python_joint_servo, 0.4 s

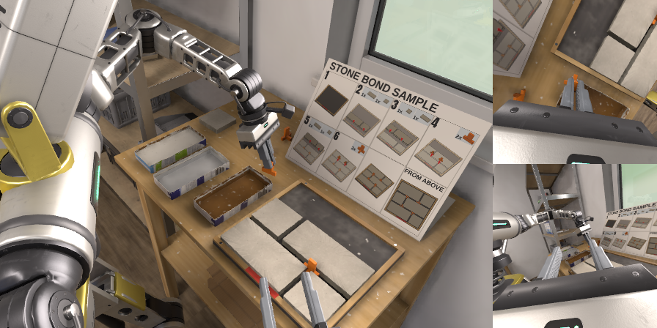R joints 20 78 -39 112 1 59 -110, 362 -182 224, 9 98 16, 100 -9 0, 52. L joints 107 60 -116 111 -87 57 3, 461 222 100, 24 -24 -94, -72 -70 0, 6. Torso joints 386. Base. Camera 234 -462 726, 18 73 -66, 97 -24 0
right.servo_j([0.357, 1.357, -0.676, 1.954, 0.021, 1.023, -1.920])
right.gripper.move(0.052)
left.servo_j([1.866, 1.043, -2.019, 1.936, -1.525, 0.996, 0.059])
left.gripper.move(0.006)
torso.move(0.386)
base.move(0.000, 0.000, 0.000)

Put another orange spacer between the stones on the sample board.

right.servo_j([0.357, 1.357, -0.676, 1.953, 0.020, 1.024, -1.921])
left.servo_j([1.840, 0.757, -1.967, 1.972, -1.546, 0.964, 0.215])
left.gripper.move(0.000)
